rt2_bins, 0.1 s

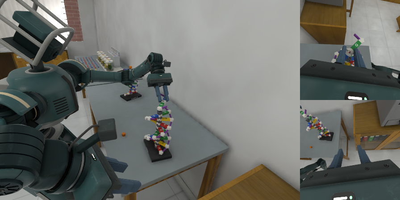R 480 -411 1133, 55 46 -70, 64 -77 0, 44. L 563 21 1098, 24 -68 -69, -94 -33 0, 24. Base. Camera 529 -630 1429, -4 89 -46, 100 6 4

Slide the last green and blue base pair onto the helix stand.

0 128 128 128 128 128 128 153 126 130 125 127 129 127 219 128 128 128
